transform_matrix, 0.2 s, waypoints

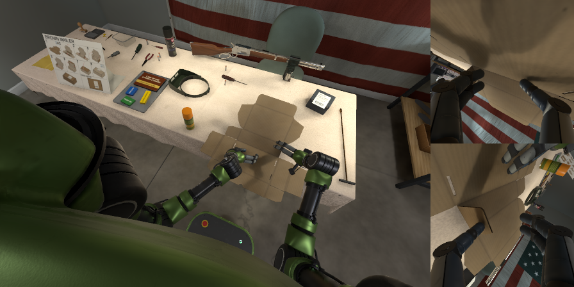R 573 -110 848, 45 73 -52, -21 65 73, 60, tips 0 -39 146, 12 38 146, -12 38 146. L 525 22 770, 65 -50 -57, 38 87 -33, 60, tips 0 39 146, 12 -38 147, -12 -38 147. Base. Head 24 60. Camera 90 26 1563, 46 20 -87, 41 -91 0
right matrix: -0.867 -0.206 0.453 0.573 0.225 0.650 0.726 -0.110 -0.444 0.732 -0.517 0.848; gripper: 0.060; thumb: 0.000 -0.039 0.146; index: 0.012 0.038 0.146; middle: -0.012 0.038 0.146
left matrix: -0.657 0.377 0.653 0.525 -0.001 0.865 -0.501 0.022 -0.754 -0.330 -0.568 0.770; gripper: 0.060; thumb: 0.000 0.039 0.146; index: 0.012 -0.038 0.147; middle: -0.012 -0.038 0.147
base: 0.000 0.000 0.000
head: 0.420 1.048

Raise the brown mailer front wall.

right matrix: -0.800 -0.294 0.523 0.572 0.187 0.706 0.683 -0.134 -0.570 0.644 -0.510 0.845; gripper: 0.061
left matrix: -0.725 0.321 0.609 0.527 -0.022 0.873 -0.486 0.022 -0.688 -0.366 -0.626 0.764; gripper: 0.074; thumb: 0.000 0.052 0.146
head: 0.417 1.048
